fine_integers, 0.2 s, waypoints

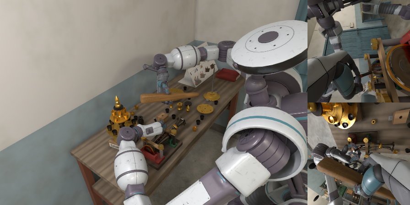R 540 -126 350, -65 75 8, -3 8 -100, 32, tips 20 32 153, 30 84 154, 6 86 155. L 584 -80 177, 24 -89 -39, 90 35 -24, 0, tips 24 -44 133, 28 -67 135, 9 -56 79. Base. Camera 114 775 983, 41 -72 -56, -89 -45 -7
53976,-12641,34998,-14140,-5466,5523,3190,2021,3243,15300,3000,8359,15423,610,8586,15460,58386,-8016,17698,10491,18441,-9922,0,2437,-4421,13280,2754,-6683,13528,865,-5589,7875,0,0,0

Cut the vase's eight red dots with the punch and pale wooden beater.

53966,-11913,34922,-14165,-5410,5593,1741,2120,5731,14522,2920,6762,14965,625,7635,15151,58442,-7025,17443,10546,18371,-9992,29,2626,-5715,12698,3154,-5090,12430,865,-5542,7900,35,-37,-3
